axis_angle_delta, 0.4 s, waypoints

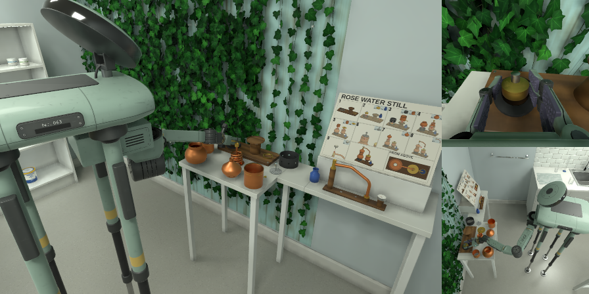R 869 330 51, 85 30 -43, 34 -94 1, 50. Base. Camera -50 -824 724, 52 73 -44, 81 -59 -2

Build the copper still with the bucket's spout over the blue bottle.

position: -0.1 0.1 -0.1; rotation: 0.93 -0.36 0.00 0.4; gripper: 6.1
base: 0.0 0.0 0.0
